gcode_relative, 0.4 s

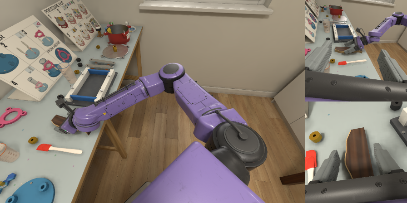R 582 65 32, 70 45 -55, 54 -84 0, 69. L 412 342 294, 41 -89 -20, -91 -41 -2, 94. Base. Head -40 52. Camera 108 -48 545, 48 -40 -78, -64 -77 0

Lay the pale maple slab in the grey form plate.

T1 G91 G1 X0.2 Y0.2 Z-0.7 A0.0 B0.0 C0.0 S29.4
